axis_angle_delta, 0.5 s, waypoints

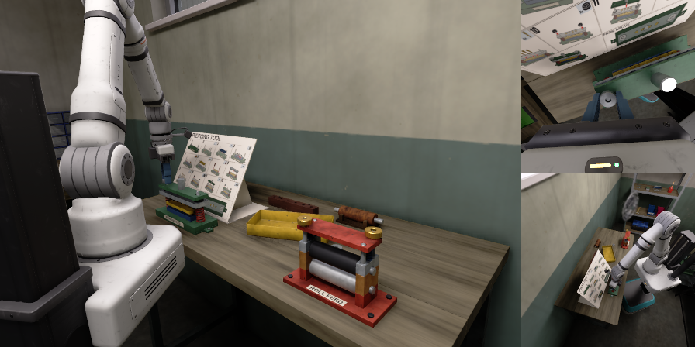R 471 81 125, 0 0 -100, -78 -63 0, 28. Base. Camera -494 -453 402, 95 20 -25, 20 -98 -5

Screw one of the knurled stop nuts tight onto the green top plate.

position: -0.1 0.1 0.1; rotation: -0.01 0.00 -1.00 60.2; gripper: 0.0
base: 0.0 0.0 0.0
